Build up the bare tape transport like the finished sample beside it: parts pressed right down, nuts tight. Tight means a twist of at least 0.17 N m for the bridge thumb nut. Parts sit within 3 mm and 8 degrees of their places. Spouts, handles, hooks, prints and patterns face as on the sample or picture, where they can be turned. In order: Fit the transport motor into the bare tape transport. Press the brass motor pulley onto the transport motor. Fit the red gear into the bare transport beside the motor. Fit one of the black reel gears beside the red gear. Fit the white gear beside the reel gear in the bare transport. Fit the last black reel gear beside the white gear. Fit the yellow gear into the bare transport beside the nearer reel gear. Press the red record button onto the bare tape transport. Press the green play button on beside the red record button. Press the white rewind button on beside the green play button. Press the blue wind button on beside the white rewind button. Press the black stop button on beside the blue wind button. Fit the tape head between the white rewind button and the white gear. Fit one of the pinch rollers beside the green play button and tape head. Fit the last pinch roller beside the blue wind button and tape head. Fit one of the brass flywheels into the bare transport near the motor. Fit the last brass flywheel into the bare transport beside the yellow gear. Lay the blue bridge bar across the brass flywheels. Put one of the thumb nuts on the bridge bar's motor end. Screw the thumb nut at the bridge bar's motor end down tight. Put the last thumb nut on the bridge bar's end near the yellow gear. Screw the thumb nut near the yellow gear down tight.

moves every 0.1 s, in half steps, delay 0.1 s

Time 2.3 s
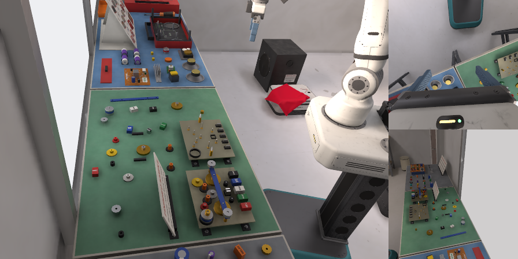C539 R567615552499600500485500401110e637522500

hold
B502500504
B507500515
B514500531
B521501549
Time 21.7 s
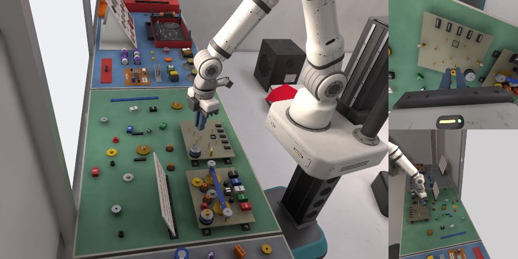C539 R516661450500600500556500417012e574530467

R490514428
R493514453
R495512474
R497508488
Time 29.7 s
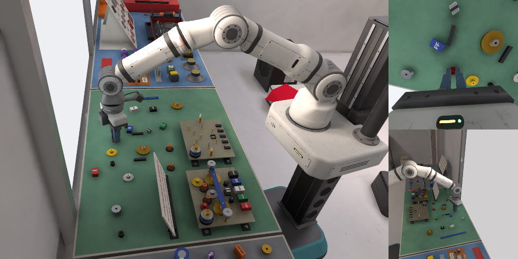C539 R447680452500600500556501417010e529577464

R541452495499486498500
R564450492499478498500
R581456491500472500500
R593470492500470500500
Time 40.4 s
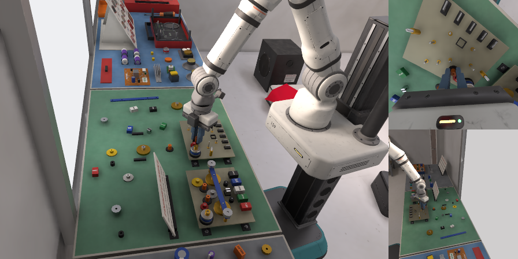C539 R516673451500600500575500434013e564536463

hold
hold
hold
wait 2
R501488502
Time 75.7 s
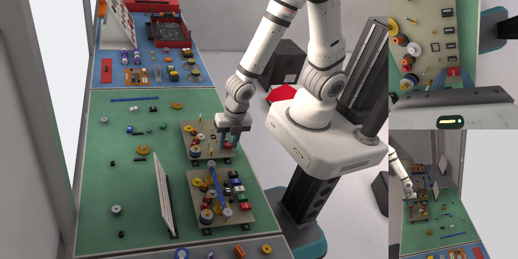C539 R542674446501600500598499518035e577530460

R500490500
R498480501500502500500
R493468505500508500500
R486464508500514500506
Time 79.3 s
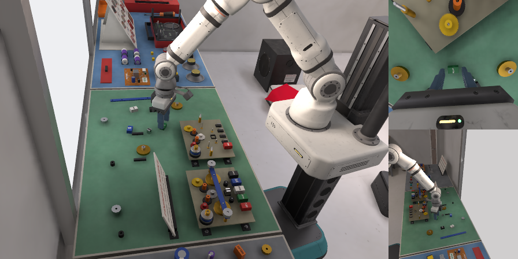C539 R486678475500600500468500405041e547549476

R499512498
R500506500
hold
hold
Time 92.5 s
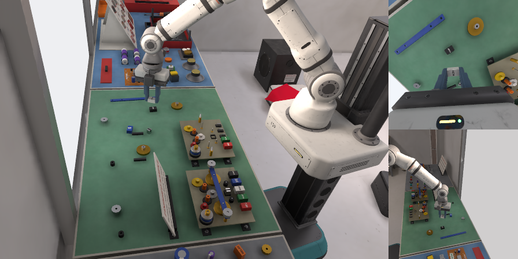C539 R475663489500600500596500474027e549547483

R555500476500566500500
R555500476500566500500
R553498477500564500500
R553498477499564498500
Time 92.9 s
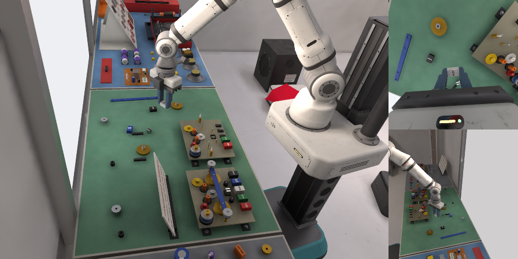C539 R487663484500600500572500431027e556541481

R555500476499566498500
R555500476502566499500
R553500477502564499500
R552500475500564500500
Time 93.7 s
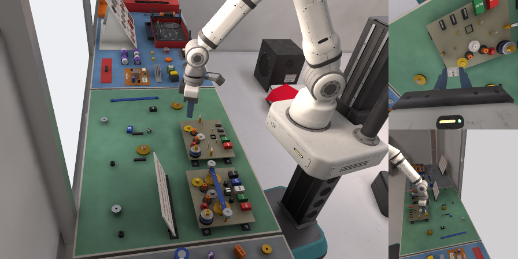C539 R510663474500600500483500402027e569532476

R553502477500566500500
R553506477499566498500
R553510477499564498500
R552512475500564500500
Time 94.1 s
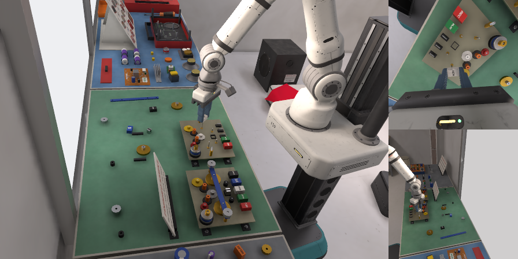C539 R522664468500600500438500421027e576529474

R553512477500564500500
R551514478500562500500
R544516481500554500500
R535514485500542500500
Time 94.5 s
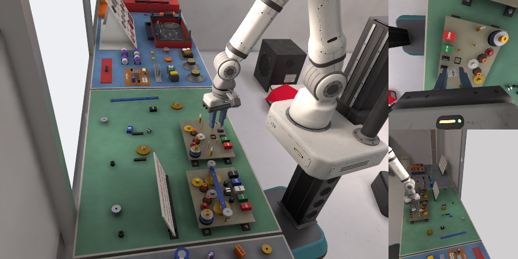C539 R534667463500600500409500458027e580527471

R524512490500528500500
R513512494500516500500
R505510498500508500500
hold
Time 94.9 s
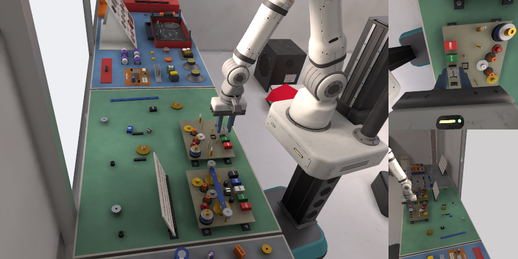C539 R539670461500600500402500480027e580527470

R500502500
hold
hold
hold
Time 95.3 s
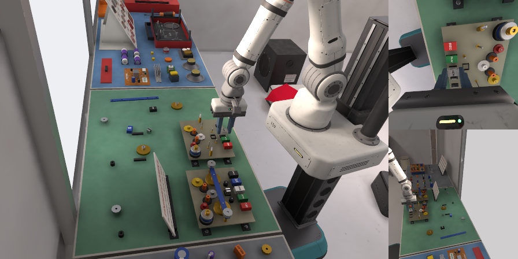C539 R539670461500600500402500482027e579527469

hold
R500502500
R500504500500498500500
R500506500
R500506500
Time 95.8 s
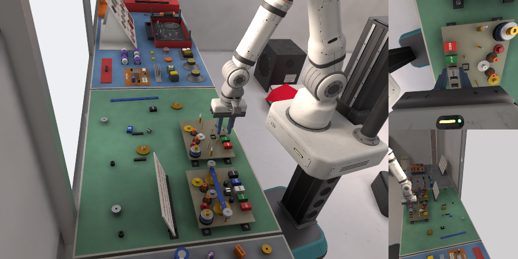C539 R539671461500600500402500481027e578528469

R500508500
R500508500
R500508500
R500506500
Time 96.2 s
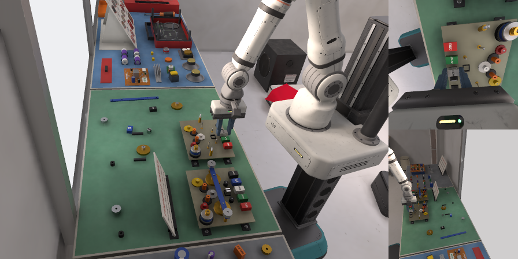C539 R539672461500600500402500481027e577529469

R499504498
hold
hold
R498508501
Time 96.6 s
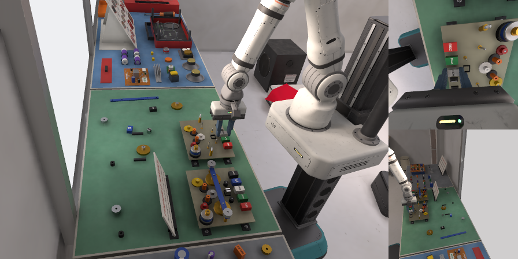C539 R539673461500600500402500481027e576529469

R498514501
R498518501
R500522500
hold
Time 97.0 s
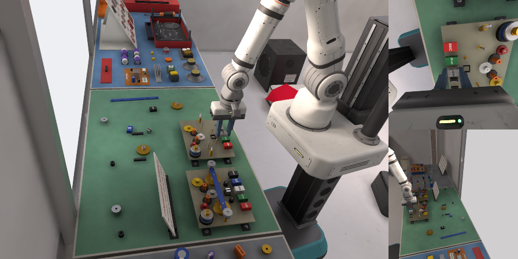C539 R540674461499600500402499481027e575529469

R497520499
R497514499
R497506499
R497502499
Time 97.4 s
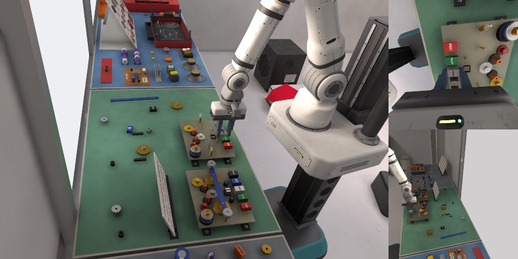C539 R540674461499600500402499481027e575529469

R497500499500500500510
R497500499500500500508
hold
hold
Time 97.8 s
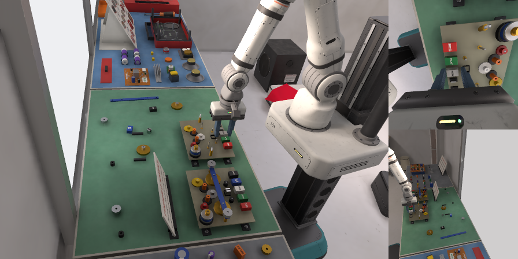C539 R539674461499600500402499481035e576529469

hold
hold
R500490500
R500480500
R498470501500498500500
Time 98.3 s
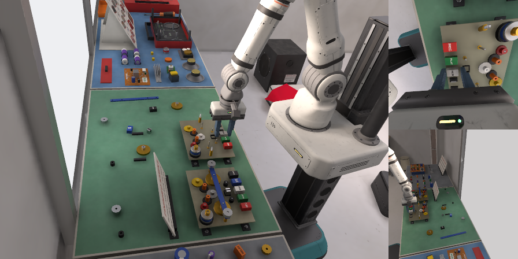C539 R539673461499600500402499481035e576529469

R490464502500496500506
R473470503500488500500
R453482503499478498500
R430494504499468498500
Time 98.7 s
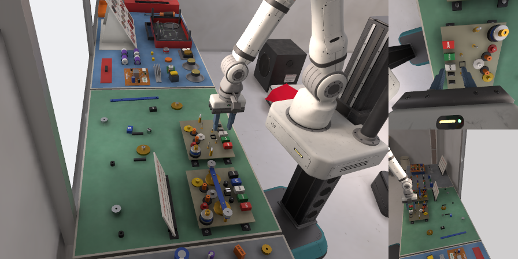C539 R536666461499600500403499476041e582526470

R412498508500460500500
R401500508500454500500
R397500508500452500500
R394502507500450500500
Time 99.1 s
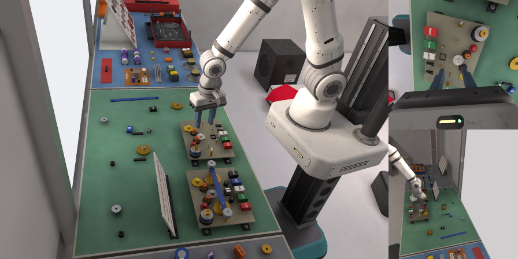C539 R519665462500600500414500450041e572531471

R396504506501450502500
R397508508501452502500
R395512509498452501500
R395514509498450501500
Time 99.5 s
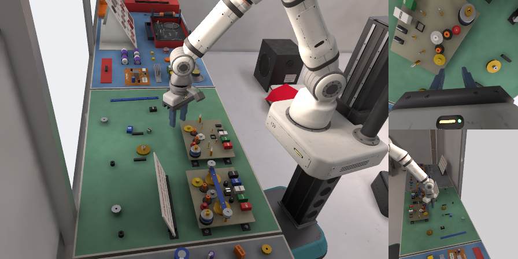C539 R496666464500600500438500422041e559539471

R397516508500450500500
R398516507501452502500
R400518506499454503500
R415518506498460501500
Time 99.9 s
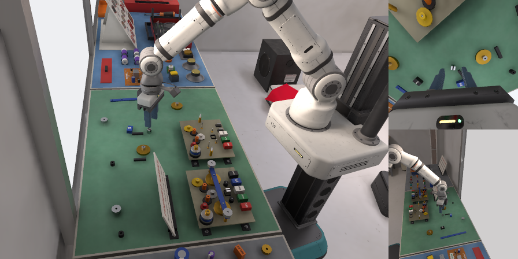C539 R473669465501600500471500404041e545552472

R433516505500470500500
R456514504501480502500
R475512502501488502500
R490508502
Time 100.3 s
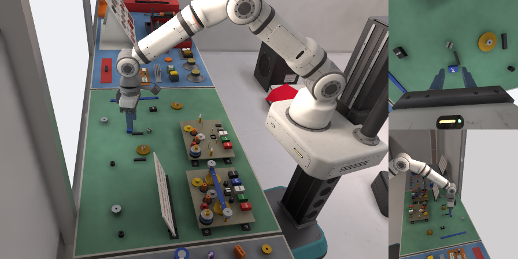C539 R458673466501600500494500400041e535563472

R498506501
hold
hold
hold
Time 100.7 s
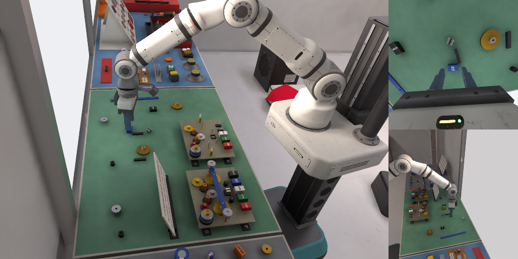C539 R456675467500600500496500400041e534565472

R500504500
R500512500
R502518499
R502520499
R500520500
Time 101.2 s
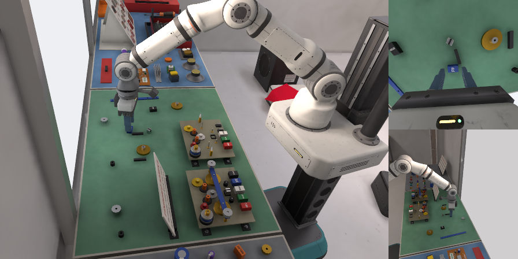C539 R457677467500600500496500400041e534566472

R500518500
R500514500
R500508500
hold
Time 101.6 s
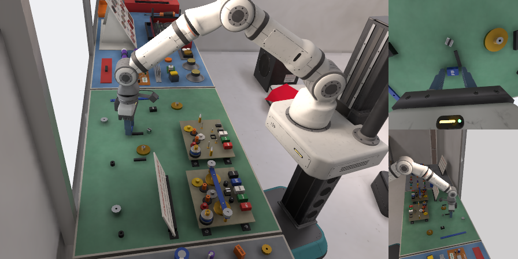C539 R457681466500600500496500400041e532568472

hold
R500498500500498500460
hold
hold
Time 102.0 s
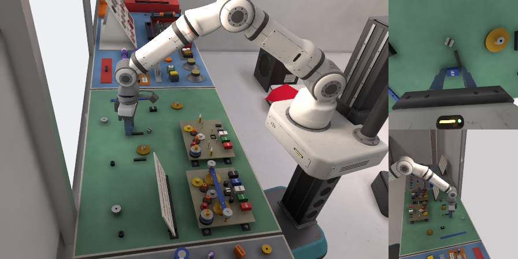C539 R456681466500600500497500400036e532569472

hold
hold
R503500501
hold
hold
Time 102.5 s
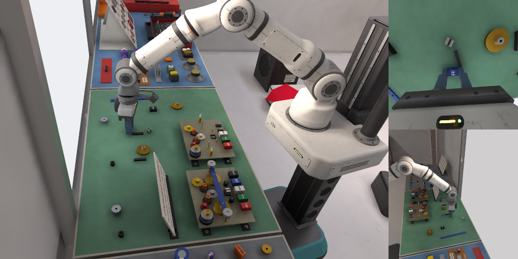C539 R456681466500600500497500400027e532568472

R500496500
R502488499
R504478500500498500500
R513472501500494500500
R529466501500482500500
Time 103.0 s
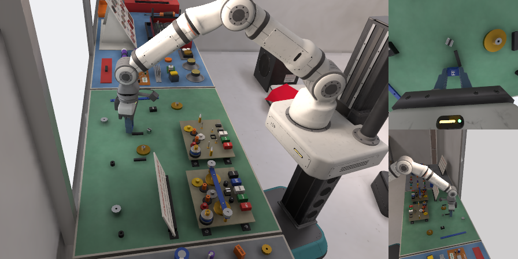C539 R457679466500600500498500400027e533567472

R548460501500470500500
R570458500500456500500
R588458501499446498500
R598462501499440498500
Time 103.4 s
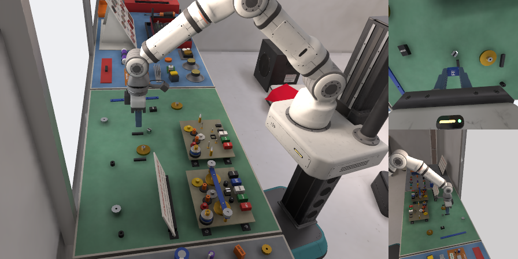C539 R467671467500600500520500402027e541556472

R601466502499438498500
R603474501499436498500
R603482501499436498500
R603490501499436498500
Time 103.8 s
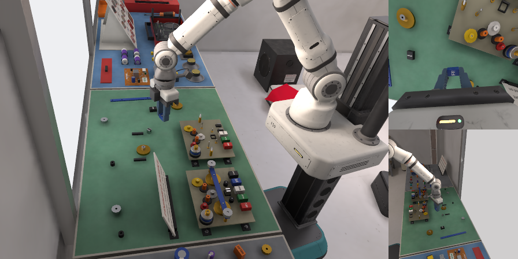C539 R488664467500600500562500421027e556541473

R603496501499434498500
R601498502500434500500
R601500502500436500500
R601506502499438498500
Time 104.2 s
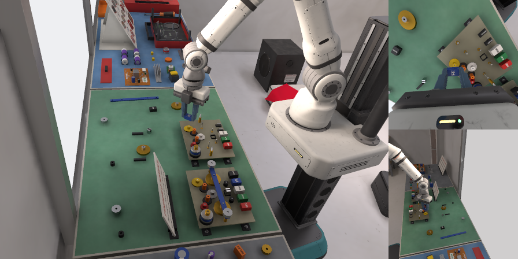C539 R511662467500600500592500460027e570532473

R597514501499440498500
R583520501499446498500
R568522501500456500500
R546520500500470500500
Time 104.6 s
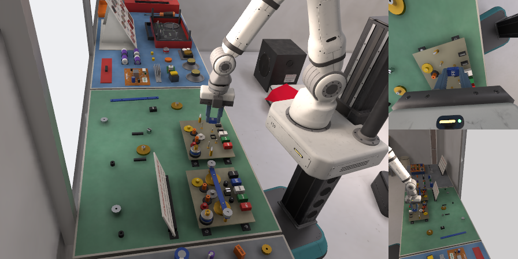C539 R531665468500600500600500503027e580527473

R526520500500484500500
R511516500499494498500
R502510499
R500504500500500500500
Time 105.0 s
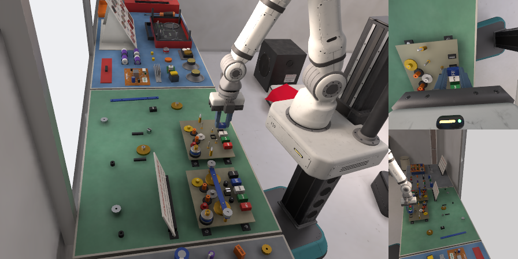C539 R538669468500600500598500518027e579527473

R500502500
hold
hold
hold
R499502503500498500500
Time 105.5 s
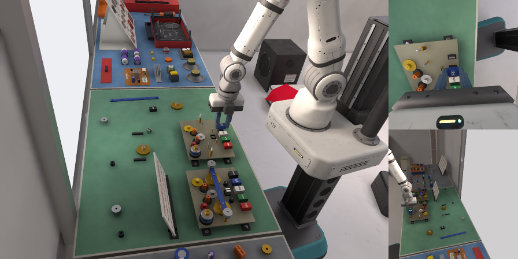C539 R538670468500600500598500518027e578527473

R499504503500496500500
R499504503
R500504500
R500504500
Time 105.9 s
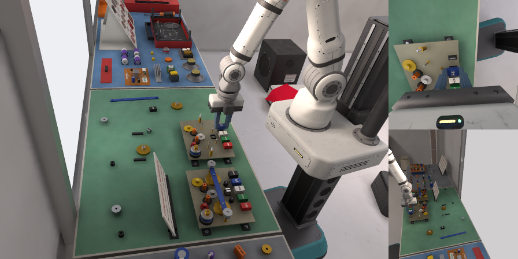C539 R538671468500600500598500520027e578528473

R500504500
R500506500
R500508500
R500508500
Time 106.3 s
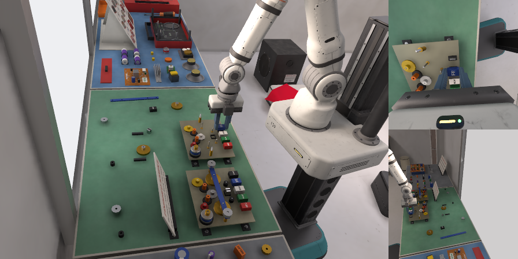C539 R538672468500600500598500520027e576528473

R500508500
hold
hold
hold
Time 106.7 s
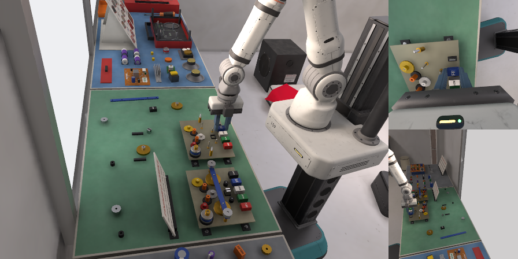C539 R538673468500600500598500520027e575529473

R500508500
R500514500
R500518500
R500520500
R500522500
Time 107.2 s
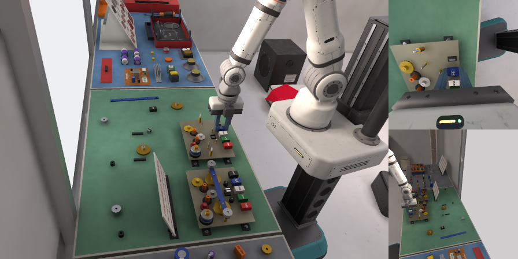C539 R538673468499600500598500520027e574529473

R500520500
R500514500
R500506500
R500504500
R500500500499500498510
R498500501499500498508
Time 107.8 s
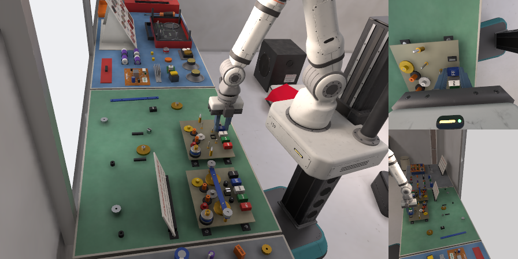C539 R538673468500600500598500520027e575529473

hold
hold
hold
hold
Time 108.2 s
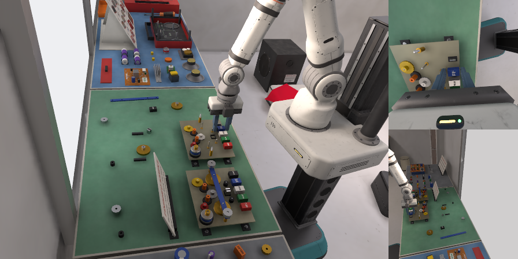C539 R538673468500600500598500520035e575529473

R500490500
R498478501
R492466506
R481460511500500500506
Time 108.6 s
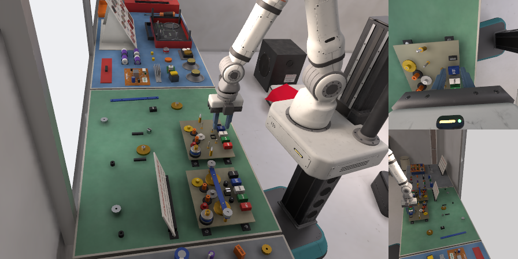C539 R538670468500600500598500520035e577528473

R464464518500498500500
R447472528
R429484538500498500500
R418496542500498500500
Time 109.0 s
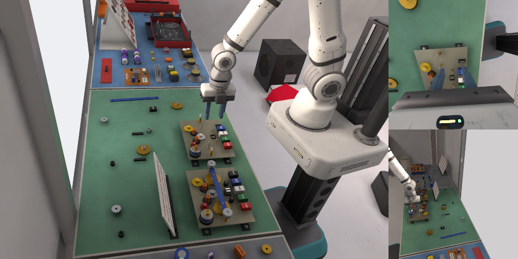C539 R528663473500600500598500521041e580526476

R412500543500496500500
R410500544
R409500546501496502500
R410502548
